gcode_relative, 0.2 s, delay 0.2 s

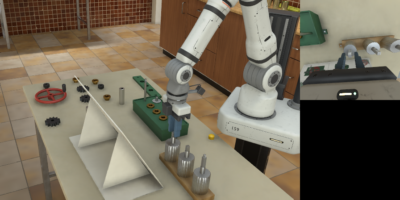R 402 -205 138, -1 0 -100, 58 82 0, 28. Base. Camera 1325 170 776, -79 -40 -47, -47 88 4

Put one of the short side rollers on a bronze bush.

G91 G1 X-0.6 Y-0.6 Z-0.8 A0.0 B0.0 C0.0 S27.6
